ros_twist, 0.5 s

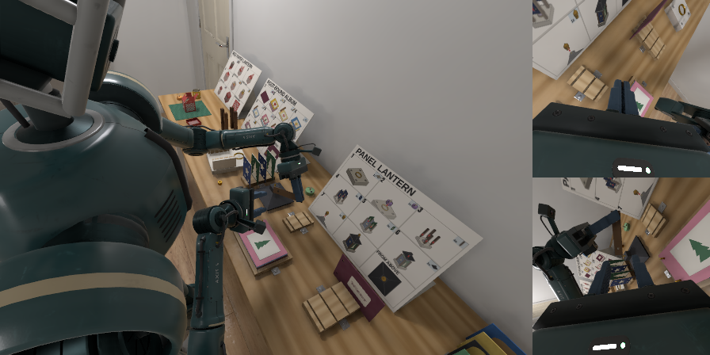R 361 123 184, 78 47 -42, -16 -50 -85, 38. L 493 129 157, 7 -63 -78, -80 -50 33, 2. Base. Camera 164 -336 714, 31 69 -66, 93 -35 7

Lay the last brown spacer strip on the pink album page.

right_twist: {linear: {x: 0.000, y: 0.046, z: 0.006}, angular: {x: -0.11, y: 0.02, z: -0.13}}
right_gripper: {position: 0.038}
left_twist: {linear: {x: -0.070, y: 0.024, z: 0.033}, angular: {x: -0.30, y: 0.27, z: 0.48}}
left_gripper: {position: 0.000}
cmd_vel: {linear: {x: 0.000, y: 0.000}, angular: {z: 0.000}}
